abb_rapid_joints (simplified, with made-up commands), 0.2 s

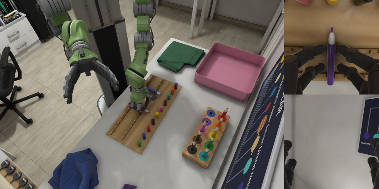R joints -9 -32 58 121 140 84 68, 535 -193 1184, 97 -11 -21, 9 99 -10, 126, tips 18 -74 147, 18 74 147, -18 74 147, -18 -74 147. L joints -31 -9 42 77 124 143 -82, 419 -4 806, 0 0 -100, 55 -84 0, 20, tips 18 18 146, 18 -18 146, -18 -18 146, -18 18 146. Torso joints 688. Base. Camera 942 -183 1634, -57 21 -80, 43 90 -7
T_ROB_R: MoveAbsJ [-8.6,-31.5,58.3,121.4,140.2,84.5,67.8], v10, fine, tool0;
T_ROB_R: g_MoveTo 126.1;
T_ROB_R: Set_thumb [18.4,-73.9,146.7];
T_ROB_R: Set_index [18.4,73.7,146.7];
T_ROB_R: Set_middle [-18.4,73.7,146.7];
T_ROB_R: Set_ring [-18.4,-73.7,146.7];
T_ROB_L: MoveAbsJ [-30.8,-8.9,41.6,77.5,124.1,142.6,-82.0], v10, fine, tool0;
T_ROB_L: g_MoveTo 19.9;
T_ROB_L: Set_thumb [18.5,17.9,146.3];
T_ROB_L: Set_index [18.4,-17.9,146.3];
T_ROB_L: Set_middle [-18.4,-18.4,146.4];
T_ROB_L: Set_ring [-18.4,17.9,146.5];
Set_torso [688.3];
Set_base [0.0,0.0,0.0];

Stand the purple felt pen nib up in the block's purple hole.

T_ROB_R: Set_ring [-18.4,-73.6,146.7];
T_ROB_L: MoveAbsJ [-30.7,-8.0,38.4,78.0,126.9,138.8,-79.3], v80, fine, tool0;
T_ROB_L: g_MoveTo 20.4;
T_ROB_L: Set_thumb [18.5,18.2,146.4];
T_ROB_L: Set_index [18.4,-18.6,146.1];
T_ROB_L: Set_middle [-18.4,-18.9,146.0];
T_ROB_L: Set_ring [-18.4,18.3,146.1];
Set_base [-0.1,-0.1,0.0];
